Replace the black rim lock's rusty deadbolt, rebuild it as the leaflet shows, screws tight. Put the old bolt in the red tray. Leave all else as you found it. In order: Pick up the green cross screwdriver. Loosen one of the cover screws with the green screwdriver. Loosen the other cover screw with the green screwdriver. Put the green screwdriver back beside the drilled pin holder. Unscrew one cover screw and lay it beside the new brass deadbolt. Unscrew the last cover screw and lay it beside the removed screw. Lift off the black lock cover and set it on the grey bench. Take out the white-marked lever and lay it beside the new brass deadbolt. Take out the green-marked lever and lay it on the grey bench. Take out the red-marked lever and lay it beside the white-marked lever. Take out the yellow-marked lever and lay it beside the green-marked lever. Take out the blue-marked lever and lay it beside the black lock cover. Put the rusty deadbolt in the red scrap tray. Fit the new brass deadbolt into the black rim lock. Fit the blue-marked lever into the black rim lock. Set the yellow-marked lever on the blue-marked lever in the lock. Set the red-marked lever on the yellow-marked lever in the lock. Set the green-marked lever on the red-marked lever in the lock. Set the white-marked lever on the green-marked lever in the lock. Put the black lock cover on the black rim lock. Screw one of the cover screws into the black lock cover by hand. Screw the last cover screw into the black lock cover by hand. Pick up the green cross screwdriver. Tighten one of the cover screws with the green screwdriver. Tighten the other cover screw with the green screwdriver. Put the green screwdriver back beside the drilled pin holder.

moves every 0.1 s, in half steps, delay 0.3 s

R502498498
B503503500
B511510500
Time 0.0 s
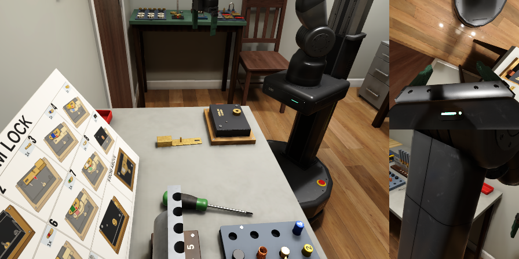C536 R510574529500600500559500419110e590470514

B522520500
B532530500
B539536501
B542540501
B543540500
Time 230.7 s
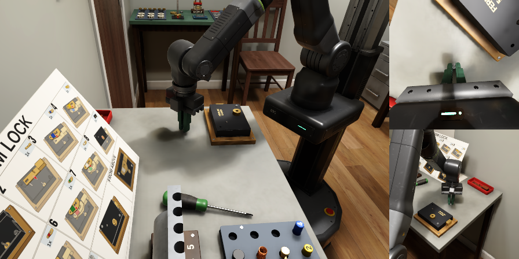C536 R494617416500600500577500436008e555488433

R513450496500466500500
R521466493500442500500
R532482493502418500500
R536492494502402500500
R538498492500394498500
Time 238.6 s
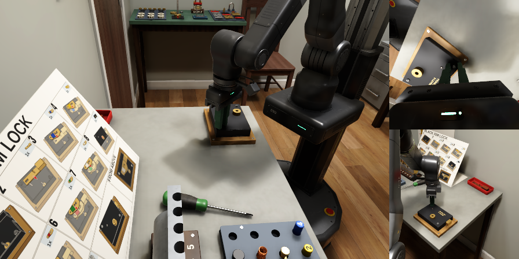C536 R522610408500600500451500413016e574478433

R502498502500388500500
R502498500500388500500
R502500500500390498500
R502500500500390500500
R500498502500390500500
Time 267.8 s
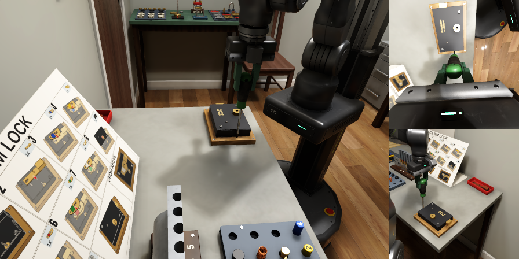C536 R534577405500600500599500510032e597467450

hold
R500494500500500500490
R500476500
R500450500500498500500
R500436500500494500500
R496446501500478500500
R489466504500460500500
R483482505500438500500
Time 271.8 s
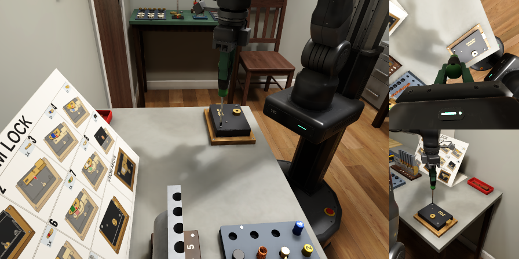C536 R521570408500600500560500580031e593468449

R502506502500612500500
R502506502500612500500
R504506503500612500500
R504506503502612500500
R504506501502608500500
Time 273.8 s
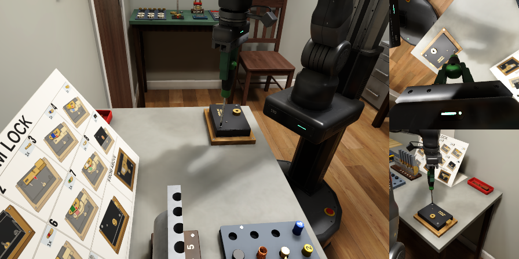C536 R522570409500600500438500422031e593468450

R502504500500534498500
R502504500500528498500
R502504500500526500500
R502504500502526500500
R500504502502526500500
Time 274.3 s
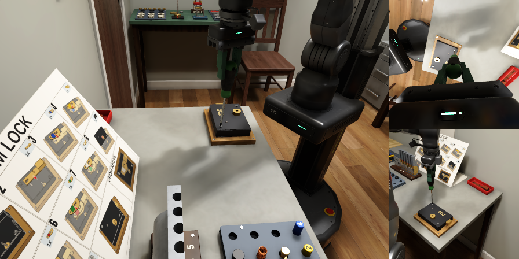C536 R523570408500600499413500451031e593468450

R500498502500492500500
hold
hold
R502500500
hold
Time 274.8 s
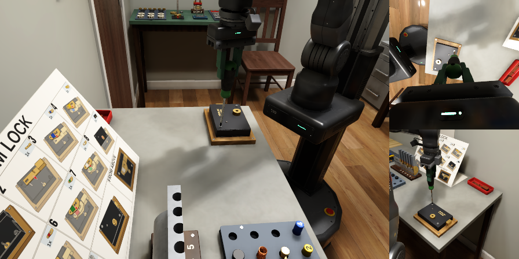C536 R523570408500600499411500455032e593468450

R502496500
R502488502
R502476502
R502468502500496500500
R503470505500482500500
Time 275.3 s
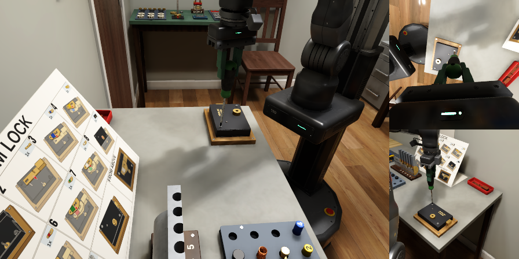C536 R523569408500600500411500455031e594468450

R506484511500462500500
R508494515500442500500
R511498522500422500500
R512500526500408500500
R514500527500398500500
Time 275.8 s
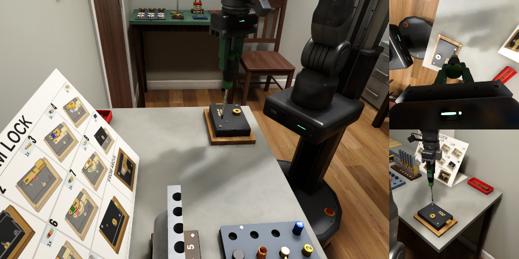C536 R524564410500600500426500433031e596467453

R514500527500394500500
R515498529500394500500
R515498529500392500500
R513498529500392500500
R513498529500392500500
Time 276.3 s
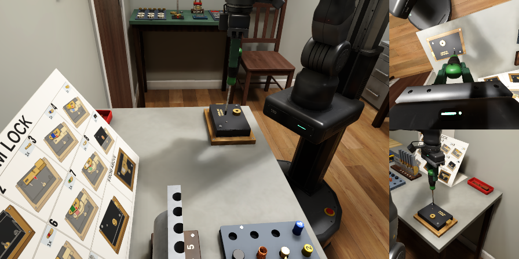C536 R527564417500600500511500401031e601466457

R513500529502392500500
R514500527502392500500
R514498527500392500500
R513498529500392500500
R513498529500392500500
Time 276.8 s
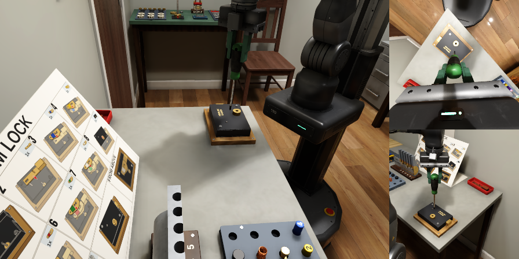C536 R531564425500600500591500458031e605465462

R513500529500392498500
R513500529500392500500
R514500527500394500500
R514498527500396500500
R512498524500406500500
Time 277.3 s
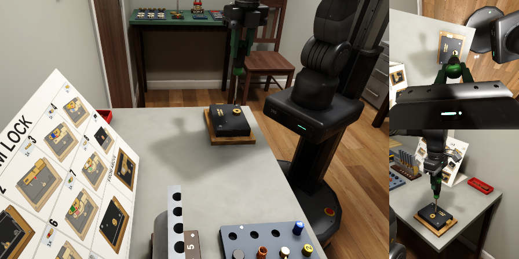C536 R534564433500600500583500555031e610465466

R511498520500420500500
R508500515500438500500
R506500511500458500500
R505500507500476500500
R502498502500490500500
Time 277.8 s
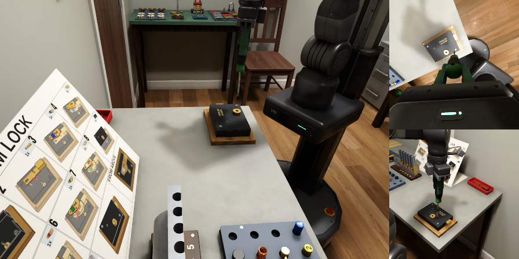C536 R537564439500600500518500598031e615465468

hold
hold
R500500500500500500500
hold
hold
hold
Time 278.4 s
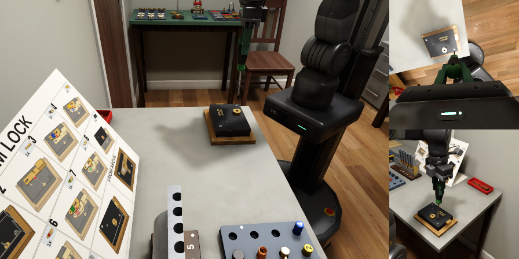C536 R537564440500600500506500600031e615465469

hold
R500500498
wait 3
R500510500
R500522500
R498524500500498500500
R498520500
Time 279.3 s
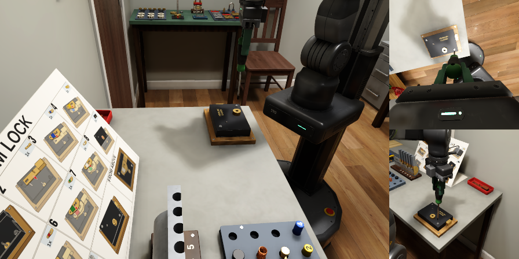C536 R537565439500600500506500600031e615465468

R500518500
R502516498
hold
R500508500
R500508500
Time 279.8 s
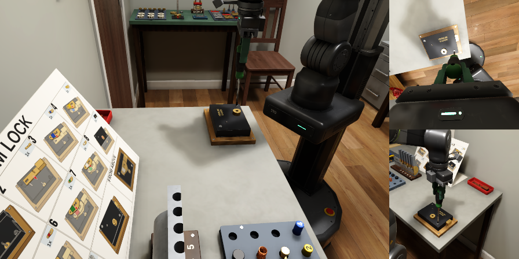C536 R537570439500600500506500600032e612465467

hold
R500508500500508500500
R500508500500546500500
R500508502500588500500
R501506504500608500500
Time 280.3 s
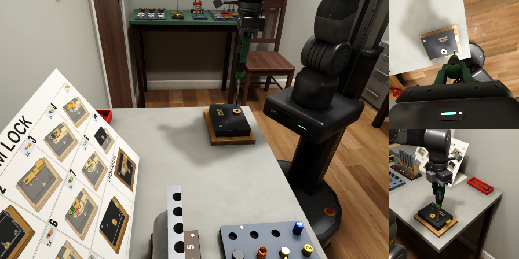C536 R537570439500600500508500600031e612465467

R501506504498612500500
R502506502500612500500
R502506502500612500500
R504506503500612500500
R504506503500612500500
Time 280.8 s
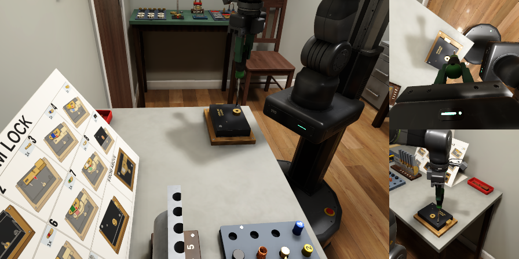C536 R537570440500600500585500552031e612465467

R504506501500612500500
R504506501500612500500
R504506499500612500500
R504506499500608500500
R504506499500592500500
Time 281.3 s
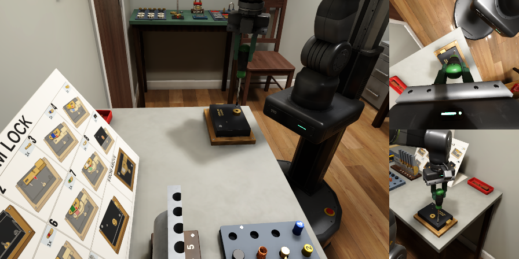C536 R538570441500600500588500452031e613465467

R502506498500576500500
R502506498500568500500
R502506498500566500500
R502506498500568500500
R502506498500566500500
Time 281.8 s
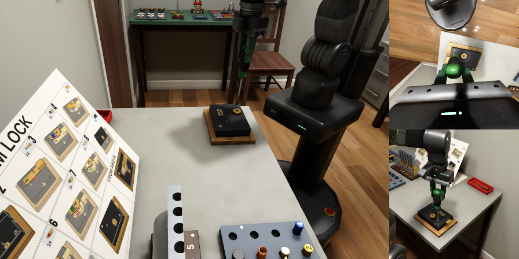C536 R539570440500600500526500403031e614465468

R500506498500550500500
R500506500500532500500
R500506500500526500500
R500506500500526500500
R500506498500526500500
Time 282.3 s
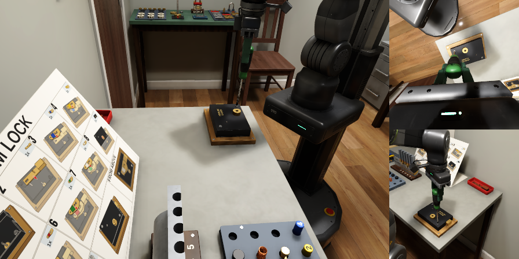C536 R539570440500600500479500402031e614465468

R500506498500526500500
R500500500500492500500
hold
hold
hold
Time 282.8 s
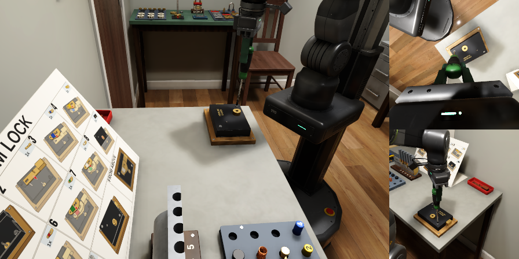C536 R539570440500600500468500405031e614465468

hold
R500490500500500500504
R500482500
R499472496
R498466488500500498500
R492478464499498496500
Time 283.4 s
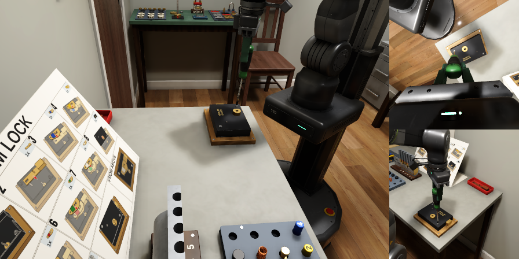C536 R539568440500600500470500404031e615465468

R486496439497498491500
R478506411496496485500
R474508388495494483500
R472510378495494483500
R472510378495496483500
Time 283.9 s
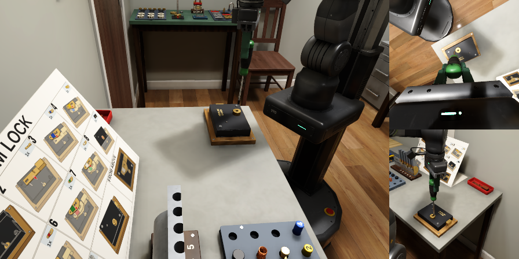C536 R536564427507600498472500404032e607465463

R472512378495496483500
R472514378493494481500
R473518380493494481500
R473518380495496483500
R473518380495496483500
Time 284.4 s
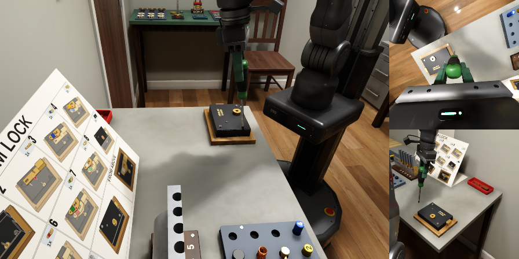C536 R528568393524597495477501403032e585472441

R473520380495494481500
R471520382495494481500
R473520384495496483500
R478518399494496485500
R481518420496496487500
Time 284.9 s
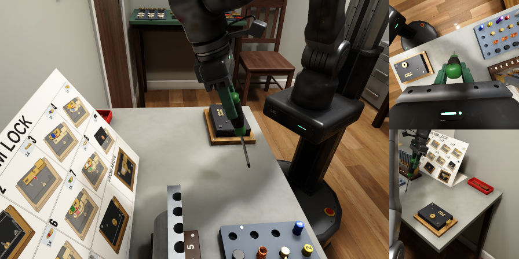C536 R520573360541591494483501402032e567489417

R488532451
R493550479498500498500
R488552496498500502500
R475548504500500510500
R456548509503500521500
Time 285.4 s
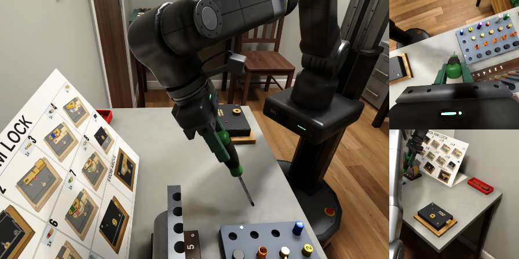C536 R516582342549587493485501401032e557506403

R443552511503500529504
R441558512504500535500
R445562511506500537500
R452564510506500536500
R458568509505500533500
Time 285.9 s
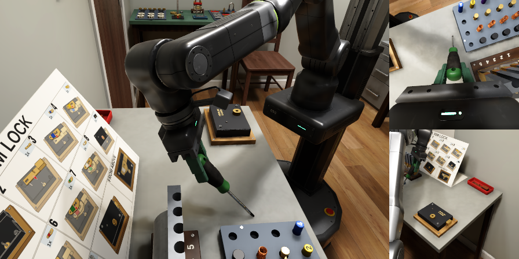C536 R504597343531595495485500401032e555510401

R466570507503500529500
R473570506504500525500
R481558505503500517500
R491542505500500510500
R495520503
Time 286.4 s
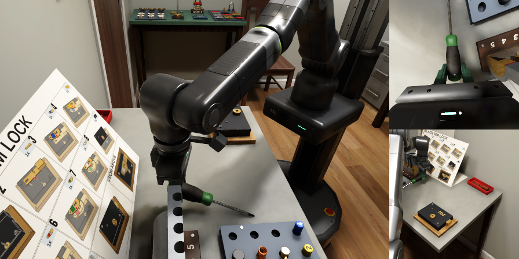C536 R493616345504600500485500401032e555514397

R500504502
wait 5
R502498502
hold
hold
R502498502500500500515
hold
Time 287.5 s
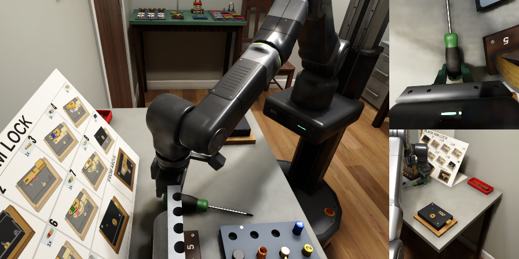C536 R492621345500600500485500401032e554516396

hold
hold
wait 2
R502492502
R502478502
R500458502
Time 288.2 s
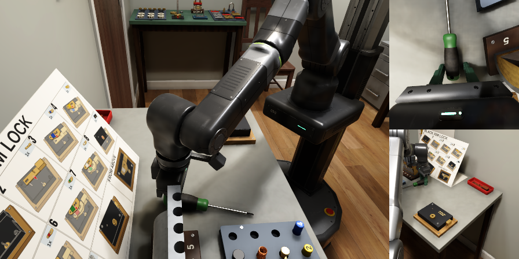C536 R492621345500600500485500401047e554516396

R500438500
R502424502
R502418502
R500420502
R500422502
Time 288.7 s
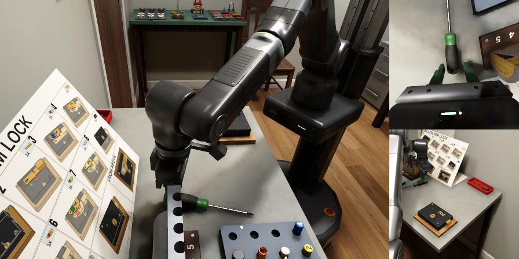C536 R492611345500600500485500401047e557510399

R502434502500500500513
R500452500
R500472500
R500488502
hold
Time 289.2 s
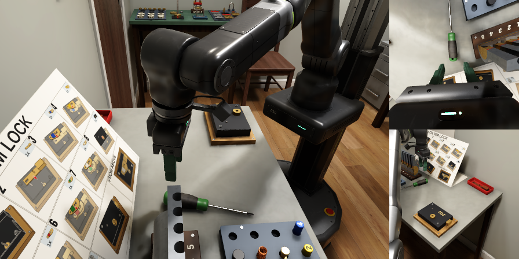C536 R492591345500600500485500401047e560504402

hold
hold
hold
hold
hold
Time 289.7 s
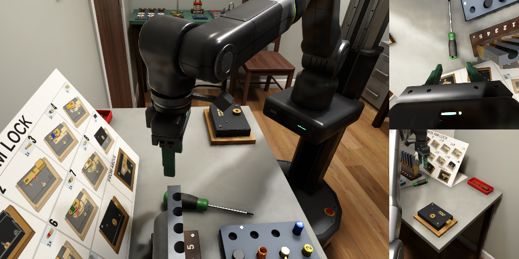C536 R491589345500600500485500401060e560504403

hold
hold
hold
hold
hold
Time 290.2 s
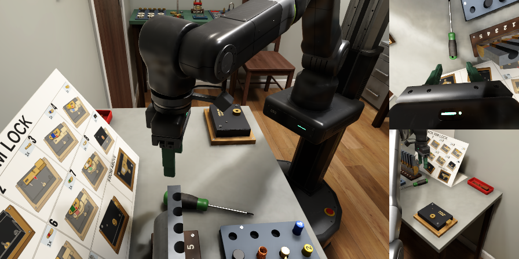C536 R492589345500600500485500401060e560504403

done
